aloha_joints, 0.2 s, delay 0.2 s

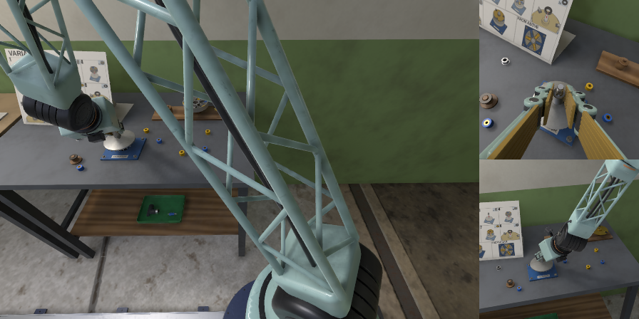R joints -23 28 126 -111 28 -36, 798 174 106, 67 -18 -72, -27 -96 0, 22. Torso joints 28. Base. Camera 44 163 607, 55 -40 -74, -59 -81 0
[-0.410, 0.496, 2.198, -1.946, 0.485, -0.625, 0.13, 0.028, 0.000, 0.000, 0.000]

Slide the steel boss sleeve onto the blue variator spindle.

[-0.410, 0.507, 2.202, -1.972, 0.490, -0.594, 0.06, 0.028, 0.000, 0.000, 0.000]
